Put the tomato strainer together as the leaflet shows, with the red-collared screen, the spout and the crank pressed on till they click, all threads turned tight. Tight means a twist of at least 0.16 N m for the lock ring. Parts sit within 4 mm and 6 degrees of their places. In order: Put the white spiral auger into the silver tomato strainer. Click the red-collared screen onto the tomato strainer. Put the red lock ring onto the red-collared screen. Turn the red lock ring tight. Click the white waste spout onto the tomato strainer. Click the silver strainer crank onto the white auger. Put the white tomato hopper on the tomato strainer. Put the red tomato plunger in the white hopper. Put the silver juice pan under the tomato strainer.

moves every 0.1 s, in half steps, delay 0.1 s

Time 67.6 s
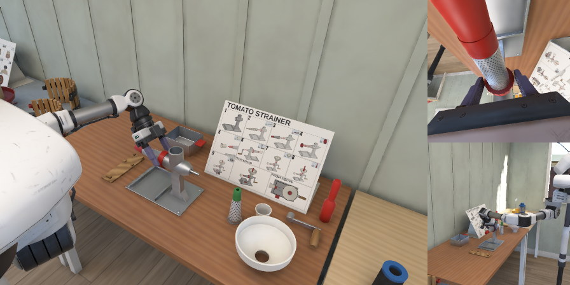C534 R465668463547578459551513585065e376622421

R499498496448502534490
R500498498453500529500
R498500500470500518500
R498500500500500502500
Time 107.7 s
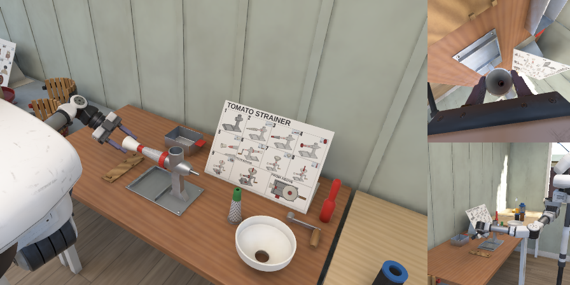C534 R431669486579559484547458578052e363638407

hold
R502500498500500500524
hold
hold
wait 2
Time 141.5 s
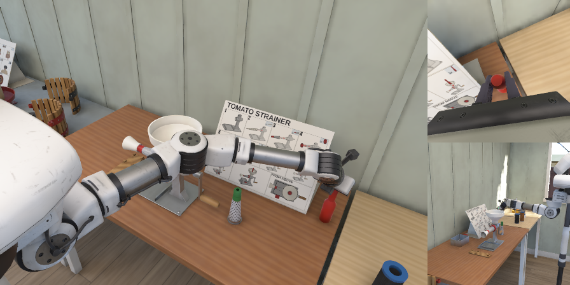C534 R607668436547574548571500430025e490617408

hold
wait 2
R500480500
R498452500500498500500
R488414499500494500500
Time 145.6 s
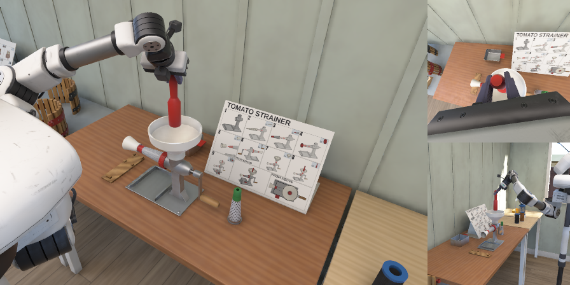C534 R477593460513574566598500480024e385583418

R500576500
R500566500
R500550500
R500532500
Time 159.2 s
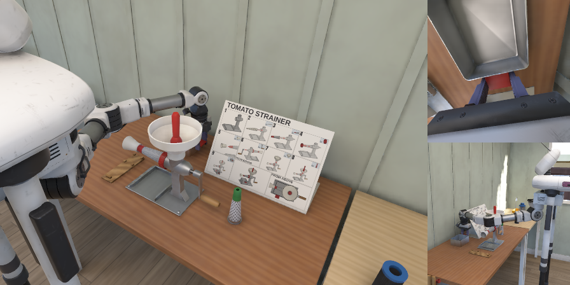C534 R495694525508600495553500585043e416634476

R417474507502530502500
R394484510500540500500
R385488510500544502500
R383490512502544502500
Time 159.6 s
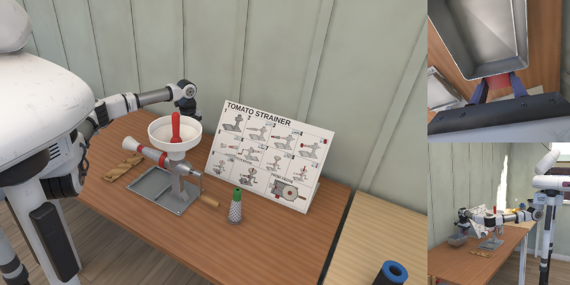C534 R480688526507600495568499573043e403631475

R383490512502546502500
R383492512500548502500
R383492512500548502500e432500475
R385494512500548502500
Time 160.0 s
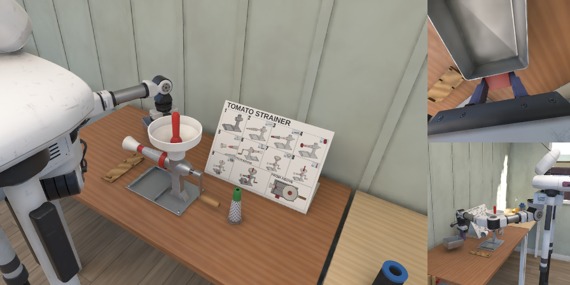C534 R454686529503600494590500545043e385629471

R385498510500548500500
R385506510500546500500
R385512510500544502500
R396518508500536502500
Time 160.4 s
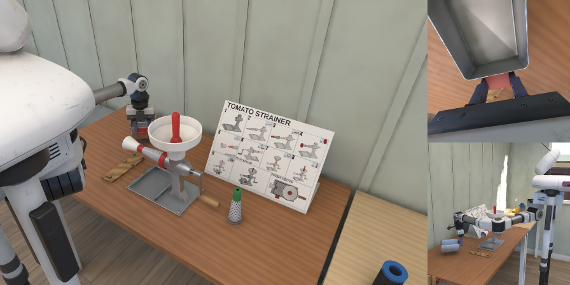C534 R432686531501600492599500514043e371629465

R411520506500526500500
R436518503500518500500
R459512501502510500500
R480506500502504500500
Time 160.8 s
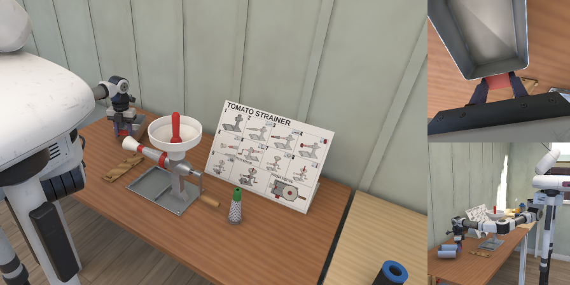C534 R409691532499600491599500488043e363630460

hold
hold
hold
R502504502
R502512502
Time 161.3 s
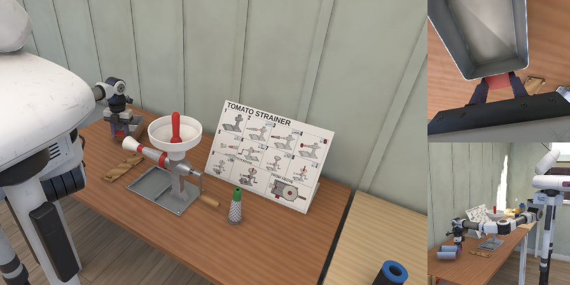C534 R407692532498600492599500486043e362630459

R502516500
R500514500500502498511
R500508500
R500502500500500500500
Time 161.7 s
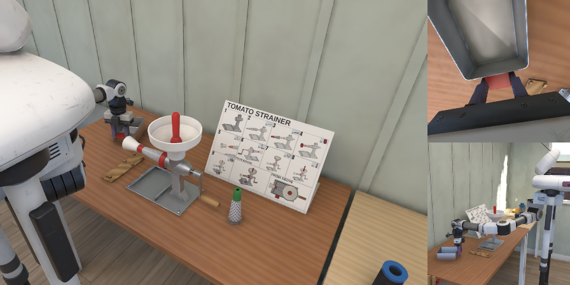C534 R407695533499600491599500485043e362632459

hold
hold
hold
R500502500502500498500
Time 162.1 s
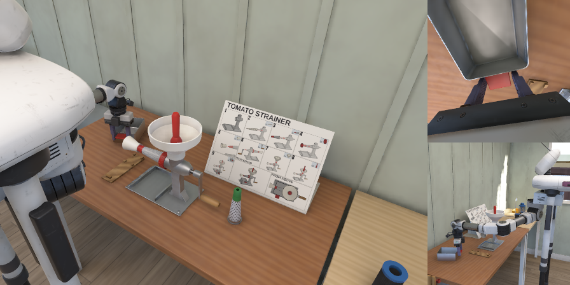C534 R407695533499600491599500485054e362632459

R502502502513500497500
R501500504525500497500
R499500506540500496500
R499500506546500494500
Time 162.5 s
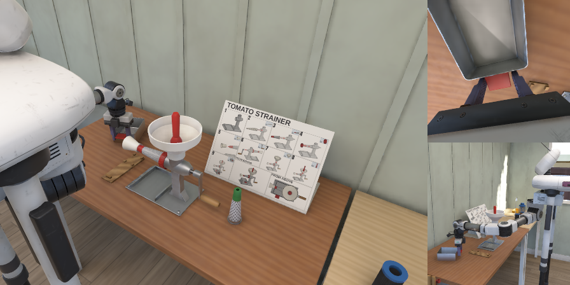C534 R407695533500600501599500485054e358632456

R501498506545500491500
R501498506540500494500e460530449
R501498504529500496500
R502498502519500496460
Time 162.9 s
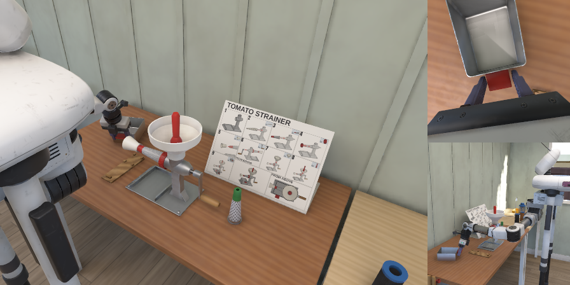C534 R407695534505594534599500485054e347637444

R500500502511500498460
R500500500502500500460
R500500500500500500460
R500500500500500500490
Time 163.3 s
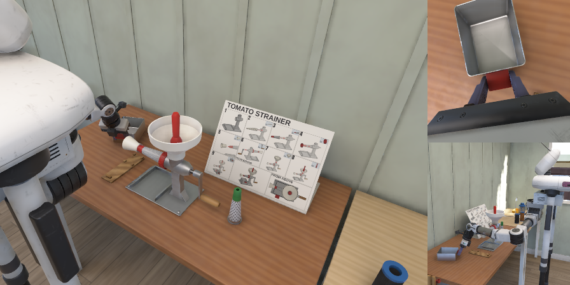C534 R407695535506591542599500485044e345640440

R500500500500500500490
R500500500500500500490
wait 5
R504476499500502500500
R512452492500506500500
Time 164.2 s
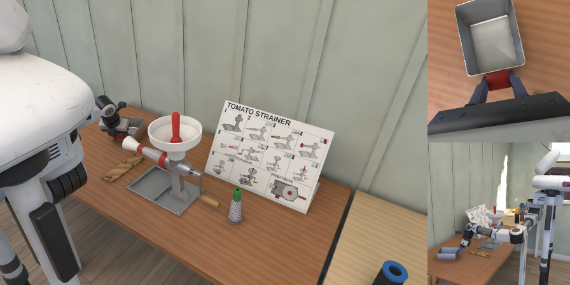C534 R407695535506591542599500485043e345640440

R538450473500518500500
R560464458500528500500
R547480469500520500500
hold
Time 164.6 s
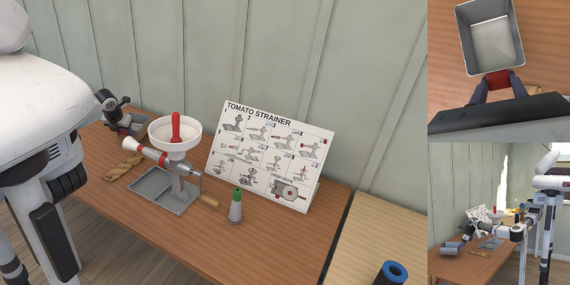C534 R415686529511591540596500473043e345635441

hold
hold
R500498500 B499499500
B492497500
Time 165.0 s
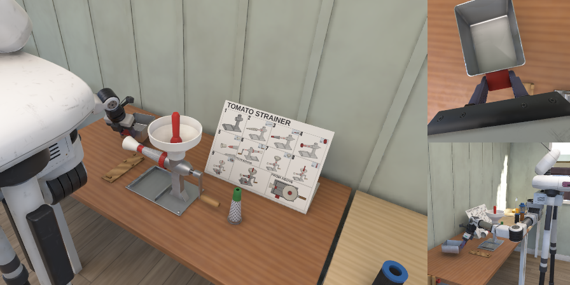C534 R417685528512591539595500470043e345635441

B481494500
B467490500
B456486500
B447484500
